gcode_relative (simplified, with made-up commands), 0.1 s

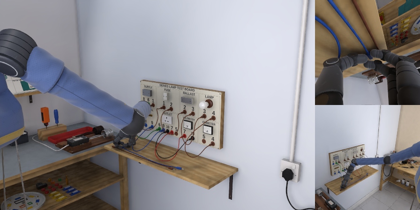R 955 -218 830, 28 47 -84, -58 78 24, 0, tips 0 -11 158, 15 16 160, -15 1 157. Base. Camera -831 -1059 1577, 92 31 -24, 32 -95 -1

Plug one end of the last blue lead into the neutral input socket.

G91 G1 X0.2 Y-0.1 Z5.8
